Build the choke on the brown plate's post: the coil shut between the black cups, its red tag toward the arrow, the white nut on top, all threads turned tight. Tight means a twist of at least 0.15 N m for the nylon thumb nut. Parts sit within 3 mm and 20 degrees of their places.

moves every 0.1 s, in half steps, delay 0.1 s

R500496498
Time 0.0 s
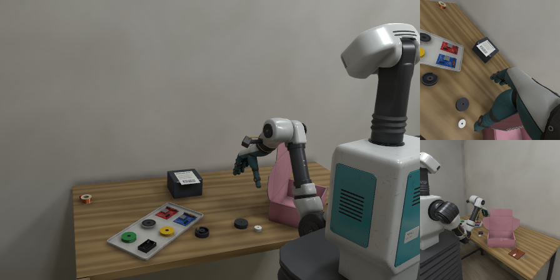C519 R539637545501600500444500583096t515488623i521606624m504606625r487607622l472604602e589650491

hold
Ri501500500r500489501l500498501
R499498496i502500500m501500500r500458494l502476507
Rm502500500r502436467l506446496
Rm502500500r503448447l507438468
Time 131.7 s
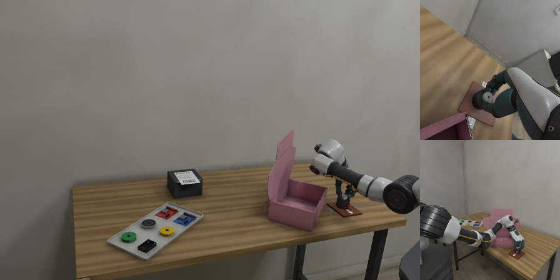C519 R639668585500600501598500521018t513530624i524562625m506563625r489543556l478542551e649620508

Rt504505499i500499500m500499500r500499502l501499502
Rt503504499r500499503
Rt503507498i499498499m500498499r500499503l501499502
Rt503509498i499497499m500497499r500500501l500500501
Rt501504499i500499499m500499499r500500499
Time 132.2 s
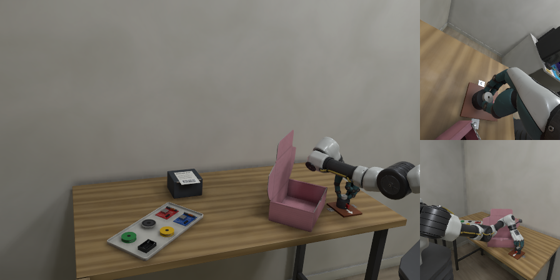C519 R639668585500600501600500510018t515529624i524562625m506563625r490542559l479541553e648617509

R501496498500496500500t500499500i501501500m500501500l500500499
R501496498500494500500t500497500i500503500m500503500
R501496496498492500500t500495500i500505500m500505500
R501494496498482500500i500505500m500505500
R501496494498466500500i500504500r500500501l500500501
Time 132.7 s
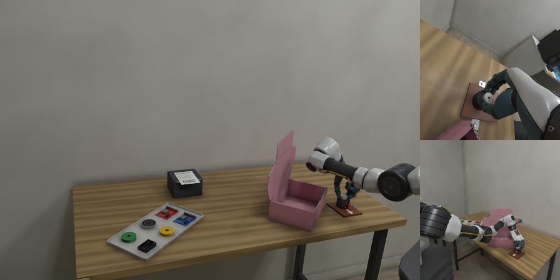C519 R639668586500600500599500514026t514526624i524566625m506567625r490542558l478541553e649620508

R499496496500440500500t501500500r500500503l501499504
R499496496500418500500r500499504
R501496496500402500500l500500503
R501496496500394500500r500500502l500500503
R501496498500390500500r500500502l500500502
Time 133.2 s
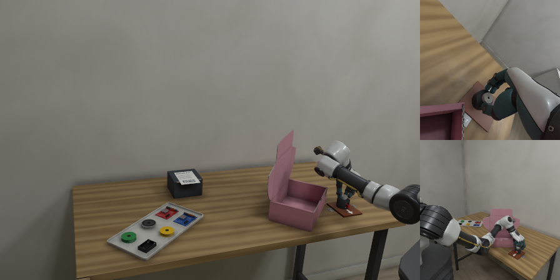C519 R639668585500600500573500568029t515525624i524569625m506569625r490541562l478540556e662637498

R500496498502388500500r500500502
R500496498502386500500r500500502l501500501
R499496496500388500500r500500502
R500496498500388500500
R500496498500388500500l500499501
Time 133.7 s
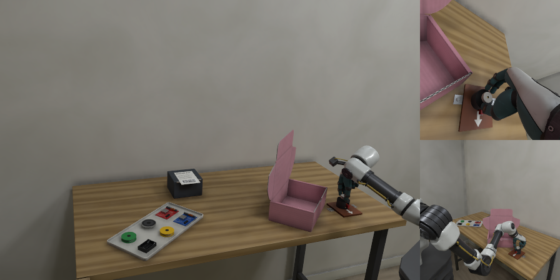C519 R640668585501600500487500599029t515525624i524569625m506569625r490541565l479540559e685643496

R500496498498388500500r500499501
R500494498499390502500
R500494498499394502500
R501494498499396502500
R500494498498400500500
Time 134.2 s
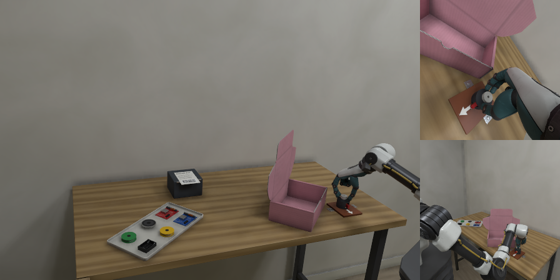C519 R639668585501600501413501549029t515525624i524569625m506569625r490540566l478539560e698633507

R500494500498402500500
R500494498498404500500t500505500i500497500m500496500
R499494496499414502500i500496500
R499494496500428502500m500496500
R499494494500454500500t500503500i500496500m500496500
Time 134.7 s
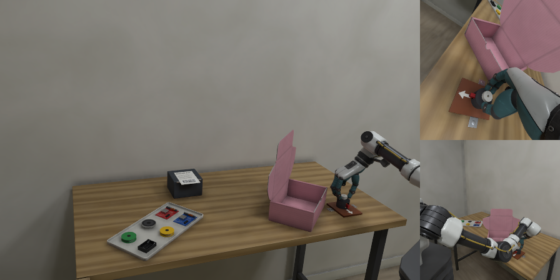C519 R639668585500600500404500473022t515529624i524566625m506566625r490540566l478539560e682619520

R501494496500476500500t500503499i499500500m500499500
R501496496500490500500t501509497i499497499m500497498r500500498l501501498
Rt501516495i499495498m500495497r500500497
R501496496502518500500i499493498l501500497
R501494496502544500500t501515496i499492498m500494498r500500497l501500497
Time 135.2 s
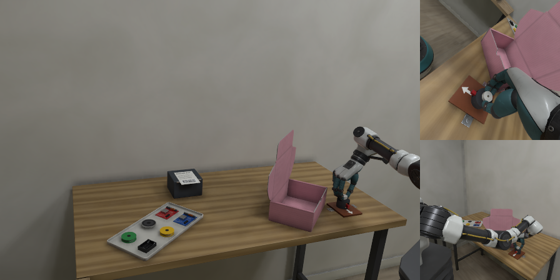C519 R639668585500600500409500458018t515531624i523564625m506563624r490540564l479540558e679616521

R501496496502570500500r500500497
R499494496500584500500l500500498
R499496494500594500500r500500497l500500498
R499496496500600502500m499494498l500500498
R497496497500602502500
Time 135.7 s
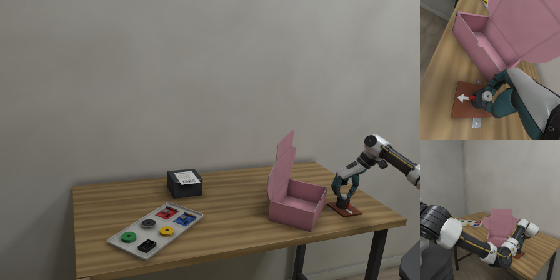C519 R640668585501600500402501521017t515531624i523564625m507563624r490540560l479539554e697631509

R497496497500606502500r500501498l500501498
R497496497500608500500
R498496499500612500500
R498496499500612500500r500501499l500501499
R498496500502614500500
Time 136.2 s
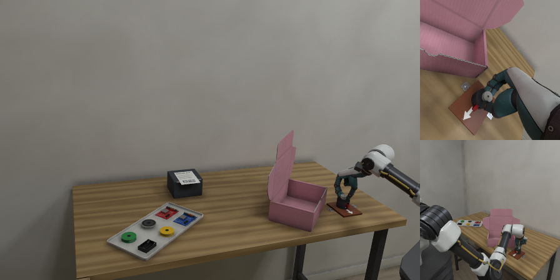C519 R640668585500600500456500590017t514531624i523564625m506563624r490541557l478540552e690642497

R498496500501614498500
R498496500500614498500r499501499l500501499
R498496500500616498500
R498496500500614498500i499494498m500496498r499501499
R500496500500614498500
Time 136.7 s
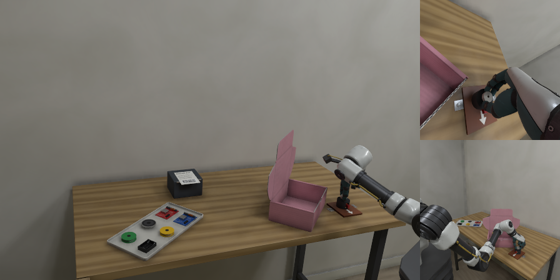C519 R639668585499600500548500588017t514530624i523563625m506562624r490542556l478542551e665639496

R500496500500610498500t503514496i500495499m500496499r500501500
R502494500500604498500t504515496
R502494500498588499500
R501494498498572499500
R503494497498544499500t504514496
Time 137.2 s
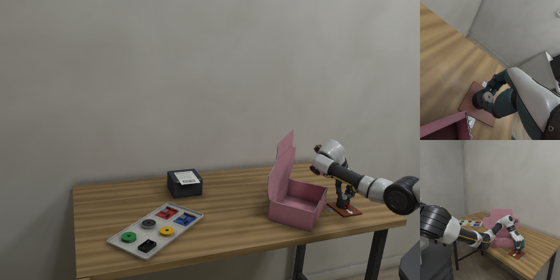C519 R639668585500600501597500523017t513531624i524562625m506563625r490543556l478542551e649620508

Rt504512496i499497498m500496498
Rt504511497i499497499
Rt504511497m500497499
Rt504514496i499496499m500496499
Rt502507498i500498499m500498499
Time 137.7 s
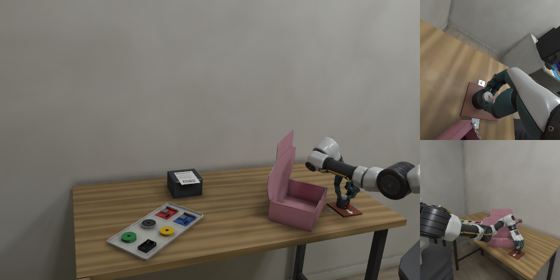C519 R639668585500600500600500510017t514530624i523563625m505563624r490543556l478542551e648617509

R501494498500496500500t499500500i500500499m500500499
R502496500500494500500t500498500i500502500m500502500
R501496498498494500500t500496500i500504500m500504500
R501496496498486500500i500503500
R501496494498470499500i500501500
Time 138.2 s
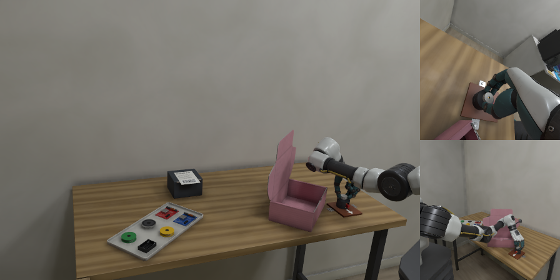C519 R639668586500600500599500513024t514527624i523565624m505566624r490543556l478542551e649619508

R501496496500446498500i500501500r500499502l500499501
R499496496500422500500t501499500i500502501m501501501r500500504l501497503
R501496496500404500500m501502501r500499504l500498504
R501496496500394500500r500498507l501498506
R501496498500390500500i500501500
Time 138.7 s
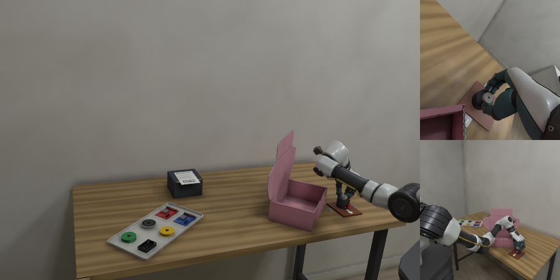C519 R639668585500600500575500566028t515525624i524568625m506568625r490542560l478540554e661637498

R500496498500388500500r500499504l501500504
R500496498500388500500r500500502
R499496496500388500500l500500502
R499494496500388502500r500500501
R500494498500388502500
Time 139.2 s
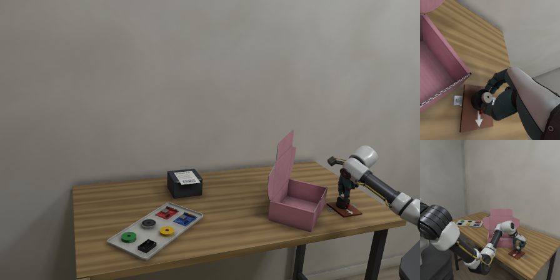C519 R640668585501600500491500600029t515525624i524569625m506569625r490540566l478539559e684643496

R500496498500388502500
R500496498498390500500
R500496498498392500500
R500494498499396502500
R501494498499398502500
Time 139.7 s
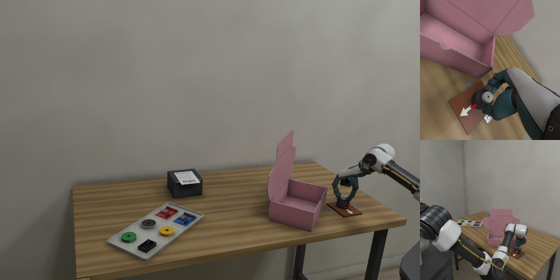C519 R639668585501600501415501552029t515525624i524569625m506569625r490540566l478539560e698634507

R502494500498400500500
R500494500498402500500t500502500i500499500m500498500
R499496496498412500500t500504500i500496500m500495500
R499494496500426502500
R499494494500450500500t500504500i500496500m500496500
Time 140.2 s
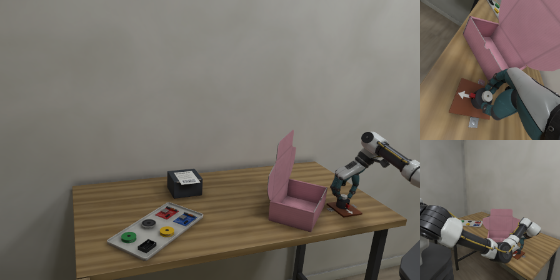C519 R640669585500600500403500476024t515527624i524567625m506566625r490540566l478539560e682619519

R501492496500472500500t500501500i500501500m500499500
R501494494500488500500t500506499i500498500m500497499r500500499l501500499
Rt501512497i499495499m500495498r500500497l501500497
R501496496502514500500t501510497i499495499
R501496498501538498500t501508498i500497499r500500497
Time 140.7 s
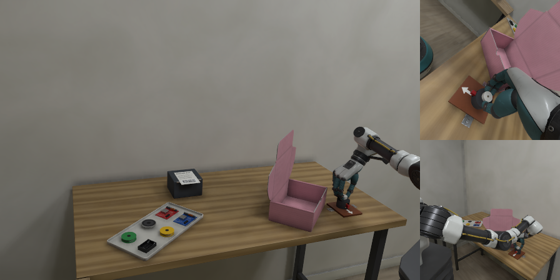C519 R639668585500600500409500458018t515530624i523564625m506563625r490540564l479539558e679616521

R501496496500564500500t501509497i500497499r500500497l501501497
R501496496500582500500
R501496496500592502500t501512497i499494499m499494498r500500497
R499496496500598502500t501513496i499493498m499492497r500500497l500500498
R497496497500602502500t502514496i499492498l500500498
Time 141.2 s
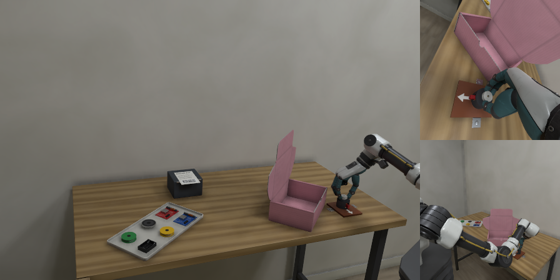C519 R640668585501600500402501518018t515531624i524564625m506563625r490540560l479540554e697631510

R497496497500604500500t502515496m500492497r500501497l500500498
R497496497500608500500l500501498
R498496499502610500500t502514496
R498496499502614500500
R498496499500614500500t502513497i499495499m500494498r500501499l500501499
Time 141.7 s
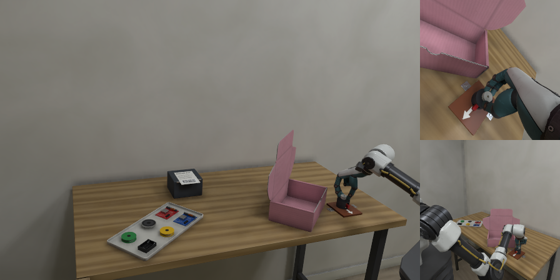C519 R640668585500600500452500588017t515530624i524563625m506562625r490541557l479541551e690642497

R498496500500614498500t502512497i499496499m500495498
R498496500500614498500t502511497r499501499
R498496499500614498500t502510497i499498499m500497499r499502499
R500496500500614498500t502508498
R500496500500614498500i499499499m500498499r500501500
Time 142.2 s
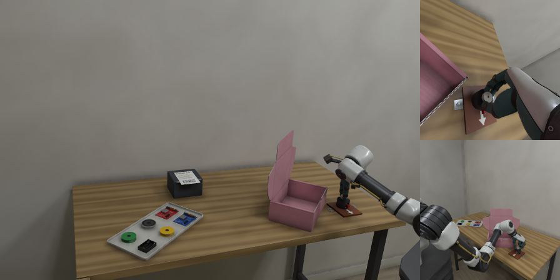C519 R639668585499600500545501589018t514530624i524563625m506562625r490543556l478542551e666640496

R500496500500610498500t502510498m500497499
R500496498500606498500t503512497i500498500m500496499
R500496498500592498500t503514496i500496499m500495498
R501494498500576498500t504514496
R501494498498548499500m500493498
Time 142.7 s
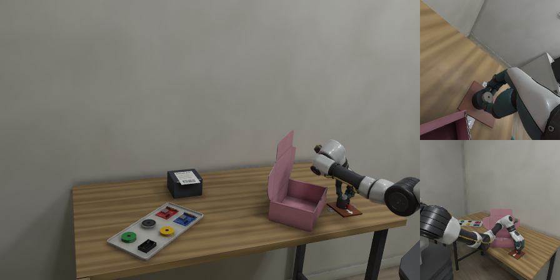C519 R639668585500600501597500525017t513530624i524562625m506562625r490543556l478542551e650621507

Rt504513497
Rt504512497
Rm500494497
Rt504511498m500495498
Rt502507499i500498500m500497499
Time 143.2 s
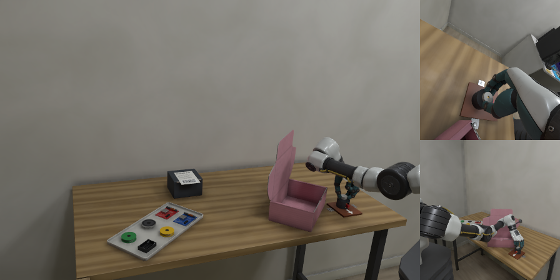C519 R639668585500600500600500510017t514530624i524562625m506562625r490543556l478542551e648617509

R501496498500498500500t500501500i500499500m500499500
R500496498500496500500t500498500i500502500m500502500
R500496498498494500500t500497500i500504500m500504500
R500496498498486500500t501496499i500505500m500505500
R501496496498472500500i500503500
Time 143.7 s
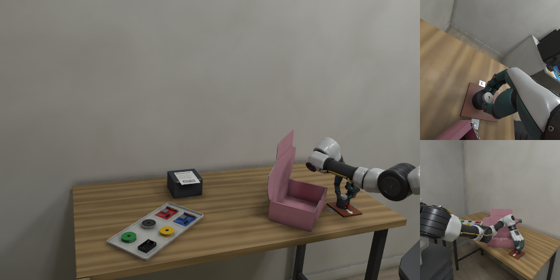C519 R639668586500600500599500514025t513526625i524566625m506566626r490543556l478542551e649619508

R501496496500452500500t501498500m500504500r500499502l500499501
R501496496500426500500i500501500m500502500r500500504l501498505
R501496496500406500500r500499505l500499504
R501496496500396500500i500502501r500497505l501498504
R500496498500392500500r500497504l500499504
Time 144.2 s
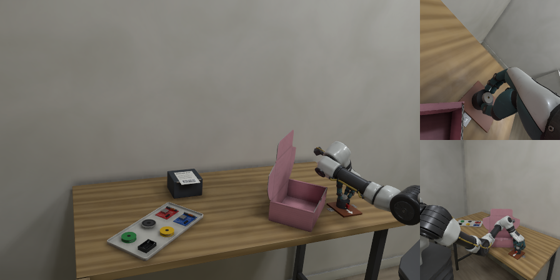C519 R639668585500600500572500570029t514524624i524568625m506569626r490542561l478540555e660636498

R500496498500388500500r500498503l501499504
R499496496502388500500r500500502
R499494496502388500500r500500502
R499496496500388500500l500500501
R500496498498388500500r500500502
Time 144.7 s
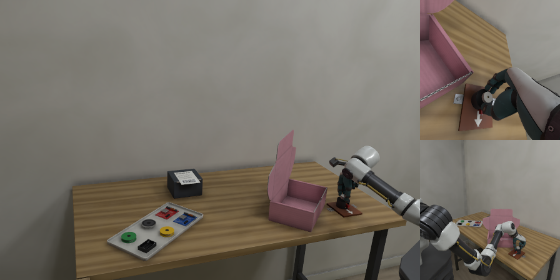C519 R639668585501600500485500599030t514524624i524569626m506569626r490540565l479539559e683643495

R500496498499388502500
R500494498499390502500
R501494498499394502500
R501496498499396502500
R500496498499398502500
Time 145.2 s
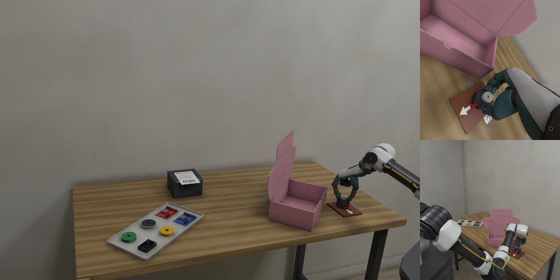C519 R640669585501600500412501548030t514524624i524569626m506569626r490540566l479539560e698634506

R500494498498400500500
R500494500500400500500
R500494498500408500500t501506500i500494500m500494500
R499494496500422502500
R501494496500444500500
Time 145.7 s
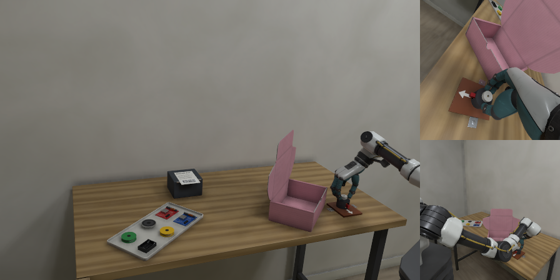C519 R639668585500600500404500472022t515528625i524565626m506565626r490540566l479539560e683620519

R501494496500468500500t500503499i500497499m500498499r500500499
R501494494500486500500t500509498i499494498m500496498r500501498l500501498
R501494496500494500500t501514496i499492497m500494497r500500497l501500497
R501496496500510500500t501515496r500500497l501501497
R501496498500534500500i499492498m499494498r500500497l501501497
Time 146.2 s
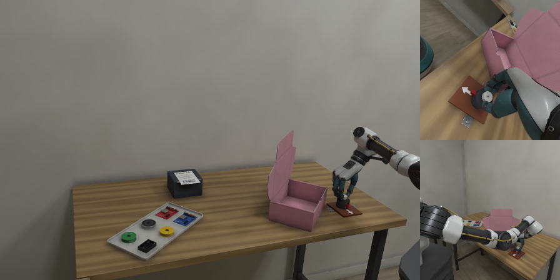C519 R639668585500600500409500459017t515530624i524563625m507562625r490540564l479539557e678615521

R503496495502560500500r500500497
R501494496502578500500t502508498i499494499m500497499r500500497l500500498
R501494494500590500500r500500497l500500498
R499496496500598500500l500500498
R499496496500600502500t503507498i498494498m500497499r500501497l500501498
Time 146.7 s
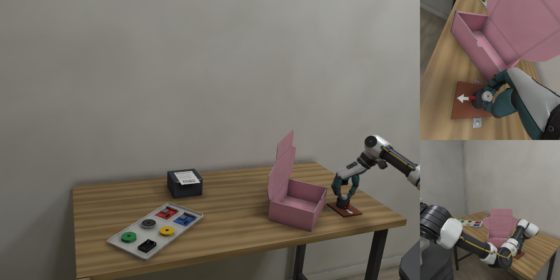C519 R640668585501600500403501523018t514531624i525564626m506563625r490540559l479540553e696630510

R497496497502604501500t503506498i498495498m500497499l500501498
R497496497502606501500t503505499r500501499
R497496497500610500500t503506499r499502500
R498496499500612500500t503510498i499493499m500496499
R498496499502616500500t503513496i499493498r500501499
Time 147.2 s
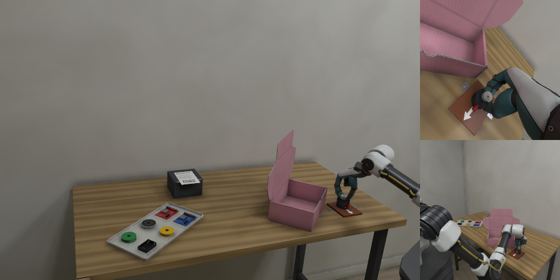C519 R640668585499600499457501590018t515530624i523563625m506562625r490542558l478541552e692642498

R498496499501616498500t503512497r500501499
R498496499501614498500t502510497i499495498m500498499
R498496499500614498500t502508498r500501499
R498496500500614498500m500499500
R498494500500614498500t503510498
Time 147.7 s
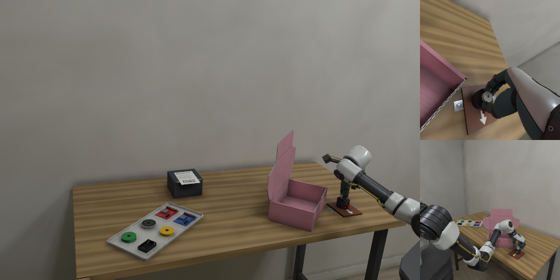C519 R640669585499600500550501586018t514529624i523562625m506562625r490543556l478541551e667640496

R498494500501610498500t503511497m500498499l500501500
R498494499500606498500t503512497
R500494498500594498500t503511497i500496499
R500494500500580498500t504511497m500497499
R501494498500554498500t504512497i500495499m500496499
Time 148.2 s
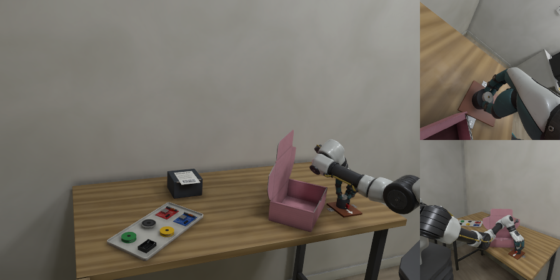C519 R639669585500600500598500521018t514530624i524562625m506563625r490543556l478542551e650622507

Ri499495499
Rt505512497
hold
Rt504511498i499496499
Rt502507498i499497499m500498499
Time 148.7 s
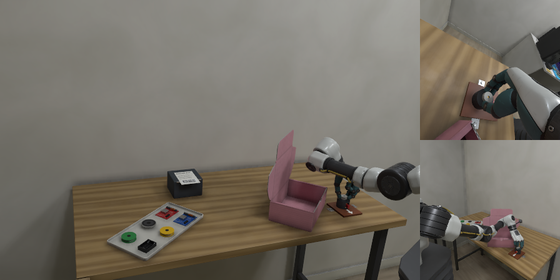C519 R639669585500600500600500510018t515529624i524562625m506562625r490543556l478542551e648617509

R500494498500498500500t500502500i500499500m500499500
R500494500500496500500t500499500i500501500m500501500
R500494498500494498500t500497500i500504500m500504500
R500496498500488498500t500496500i500505500m500505500
R499496496500474500500
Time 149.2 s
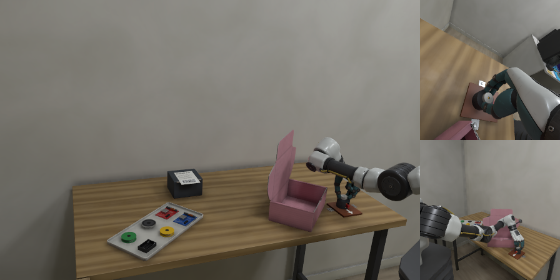C519 R639668585500600500599500514024t514526625i524565625m506566625r490543556l478542551e648618508

R501496496500456500500t500499500i500503500m500503500r500499502l500499501
R501496496500432500500t501500500i500502500r500498505l501498505
R499496496500412500500r500499504l500499503
R501496496500398500500r500497504l501498505
R501496498500390500500r500498504l500499504
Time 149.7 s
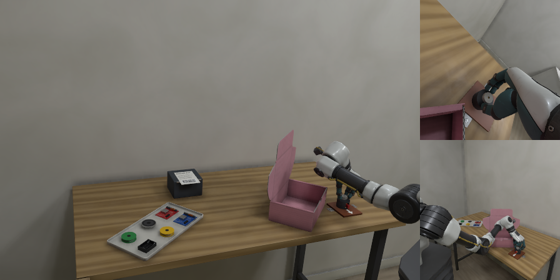C519 R639669585500600500574500567029t515525625i524569626m506569625r490541561l478540555e660635499

R501496498500388500500r500499505
R500496498500388500500
R499494496502388500500l501500501
R499494496502388500500
R499496496500388500500
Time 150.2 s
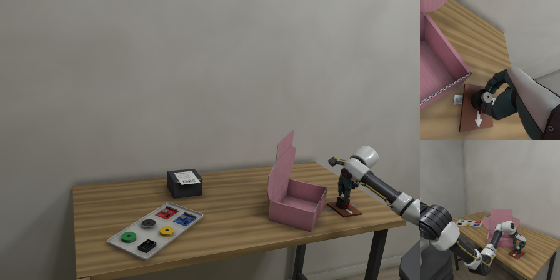C519 R640668585501600500489500599029t515525625i524569626m506569625r490540566l479539559e683644495

R500496498498388500500
R500496498499390502500
R500496498499394502500
R500496498499396502500
R500494500498398500500
